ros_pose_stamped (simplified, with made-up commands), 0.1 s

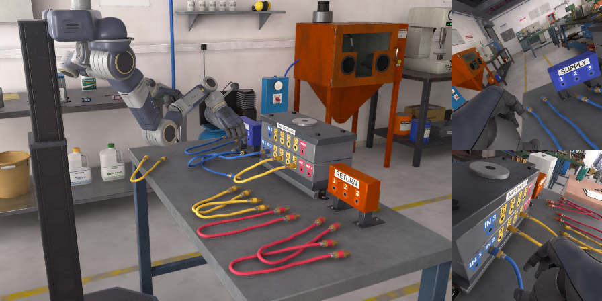R 560 -83 971, 37 2 -93, 7 -100 0, 16, tips 15 26 125, 15 69 126, 7 44 74, -10 40 66, -21 39 59. L 433 263 1017, 37 -20 -91, -93 -16 -34, 19, tips 15 -23 124, 15 -71 125, 6 -44 74, -10 -40 66, -22 -39 60. Base. Camera -145 -1528 1445, 39 87 -31, 91 -40 0
right_pose: {position: {x: 0.5599, y: -0.0834, z: 0.9709}, orientation: {x: -0.982, y: -0.033, z: -0.186, w: 0.006}}
right_gripper: {position: 0.0156}
right_thumb: {thumb_x: 0.0147, thumb_y: 0.0257, thumb_z: 0.1246}
right_index: {index_x: 0.0150, index_y: 0.0688, index_z: 0.1255}
right_middle: {middle_x: 0.0065, middle_y: 0.0437, middle_z: 0.0739}
right_ring: {ring_x: -0.0098, ring_y: 0.0399, ring_z: 0.0663}
right_little: {little_x: -0.0209, little_y: 0.0392, little_z: 0.0592}
left_pose: {position: {x: 0.4326, y: 0.2626, z: 1.0170}, orientation: {x: -0.732, y: 0.647, z: -0.210, w: 0.049}}
left_gripper: {position: 0.0191}
left_thumb: {thumb_x: 0.0148, thumb_y: -0.0231, thumb_z: 0.1243}
left_index: {index_x: 0.0146, index_y: -0.0708, index_z: 0.1249}
left_middle: {middle_x: 0.0065, middle_y: -0.0436, middle_z: 0.0741}
left_ring: {ring_x: -0.0100, ring_y: -0.0398, ring_z: 0.0664}
left_little: {little_x: -0.0216, little_y: -0.0387, little_z: 0.0597}
base: {forward: 0.0000, left: 0.0000, turn_left: 0.000}

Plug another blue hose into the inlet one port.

right_pose: {position: {x: 0.5377, y: -0.0300, z: 0.9726}, orientation: {x: -0.985, y: -0.063, z: -0.158, w: 0.010}}
right_gripper: {position: 0.0155}
right_thumb: {thumb_x: 0.0149, thumb_y: 0.0258, thumb_z: 0.1238}
right_index: {index_x: 0.0148, index_y: 0.0692, index_z: 0.1255}
right_middle: {middle_x: 0.0062, middle_y: 0.0431, middle_z: 0.0737}
right_ring: {ring_x: -0.0099, ring_y: 0.0398, ring_z: 0.0664}
right_little: {little_x: -0.0214, little_y: 0.0393, little_z: 0.0587}
left_pose: {position: {x: 0.4325, y: 0.2624, z: 1.0171}, orientation: {x: -0.731, y: 0.647, z: -0.210, w: 0.050}}
left_gripper: {position: 0.0197}
left_thumb: {thumb_x: 0.0147, thumb_y: -0.0236, thumb_z: 0.1242}
left_index: {index_x: 0.0144, index_y: -0.0707, index_z: 0.1249}
left_middle: {middle_x: 0.0057, middle_y: -0.0437, middle_z: 0.0744}
left_ring: {ring_x: -0.0101, ring_y: -0.0399, ring_z: 0.0663}
left_little: {little_x: -0.0210, little_y: -0.0394, little_z: 0.0589}
base: {forward: 0.0001, left: 0.0000, turn_left: 0.000}
